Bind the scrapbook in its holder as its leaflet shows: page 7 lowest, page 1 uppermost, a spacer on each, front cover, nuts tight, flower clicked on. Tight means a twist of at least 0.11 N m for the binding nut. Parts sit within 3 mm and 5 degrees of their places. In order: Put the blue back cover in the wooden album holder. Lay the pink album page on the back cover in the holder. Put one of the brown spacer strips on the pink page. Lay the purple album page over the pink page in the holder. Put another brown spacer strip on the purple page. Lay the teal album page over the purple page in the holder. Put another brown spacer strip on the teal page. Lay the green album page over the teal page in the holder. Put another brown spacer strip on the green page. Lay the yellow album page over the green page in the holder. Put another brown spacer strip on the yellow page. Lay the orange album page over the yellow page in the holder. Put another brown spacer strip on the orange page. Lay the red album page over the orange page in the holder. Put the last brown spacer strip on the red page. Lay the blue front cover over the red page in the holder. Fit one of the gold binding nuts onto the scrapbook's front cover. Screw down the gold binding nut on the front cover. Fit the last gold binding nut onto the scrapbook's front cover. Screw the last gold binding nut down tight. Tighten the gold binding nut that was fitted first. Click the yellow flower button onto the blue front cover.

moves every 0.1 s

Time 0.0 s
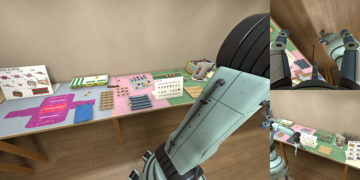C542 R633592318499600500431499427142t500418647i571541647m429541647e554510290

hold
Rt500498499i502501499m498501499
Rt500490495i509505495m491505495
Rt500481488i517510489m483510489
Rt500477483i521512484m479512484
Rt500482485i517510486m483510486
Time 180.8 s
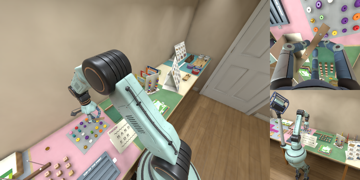C542 R431643340512598486490515598024t500476647i517510646m487509647e482531309

R540503550503512503500
R542504548503512503500
R544504547504512502500
R546505544504511502500
R549506541504511502500
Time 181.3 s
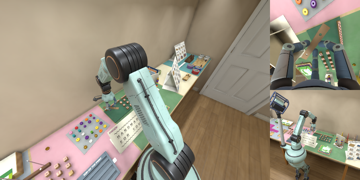C542 R454645366504599489511510599024t500476647i517510646m487509647e494529319

R551506537504512501500
R554506535505512501500
R556507530505512501500
R558507525504511501500
R560507521504511500500
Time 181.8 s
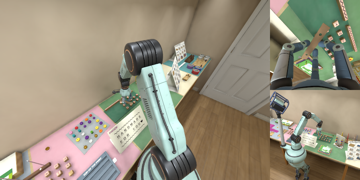C542 R483649384499600496532504595024t500476647i517510646m487509647e507528326

R561507516504512499500
R562508509503512499500
R563509502502512499500
R563509494502512499500
R561509486501512499500
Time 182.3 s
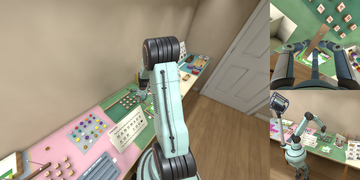C542 R517653387499600501553500585024t500476647i517510646m487509646e521526329

R557509479500511498500
R553509472499511498500
R543512472498509499500
R529517477498507499500
R516518485498504499500
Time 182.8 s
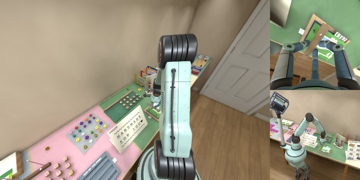C542 R542660375500600500567501574024t500476647i517510646m487509646e532525328

R506515494
R501510498
hold
hold
hold
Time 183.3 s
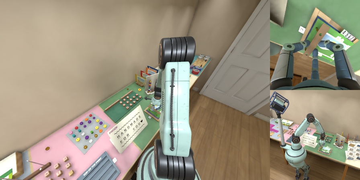C542 R544664373500600499568501573024t500476647i517510646m487509646e533527331

hold
hold
R499499501
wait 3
R499502499
R498503497
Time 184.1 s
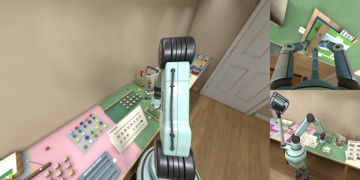C542 R543664373500600499568501573024t500476647i517510646m487509647e533527331

R497504496
R496505496500499500500
R497505497
R499505499
R500505500
